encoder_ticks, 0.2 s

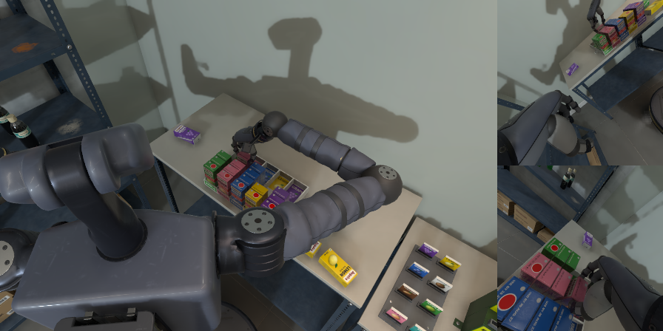R joints 73 68 -75 118 82 -55 3, 488 -223 114, 0 0 -100, 70 71 0, 27, tips 15 18 124, 15 75 125, 7 44 64, -10 41 58, -22 42 52. L joints 112 99 -102 127 106 -65 -21, 380 337 180, 0 0 -100, -67 74 0, 37, tips 15 -11 124, 15 -83 125, 6 -43 74, -10 -40 66, -22 -39 59. Torso joints 717. Camera -191 -190 877, 64 -4 -77, -8 -100 -1
2877,2827,1195,3386,2981,1420,2085,27,15,18,124,15,75,125,7,44,64,-10,41,58,-22,42,52,3326,3171,883,3489,3253,1311,1808,37,15,-11,124,15,-83,125,6,-43,74,-10,-40,66,-22,-39,59,717

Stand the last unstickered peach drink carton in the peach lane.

2867,2827,1190,3398,2963,1429,2100,12,15,24,123,16,69,125,7,44,64,-10,42,58,-21,41,52,3326,3171,883,3490,3252,1312,1808,37,15,-11,124,15,-83,125,6,-44,73,-10,-41,65,-21,-39,58,717
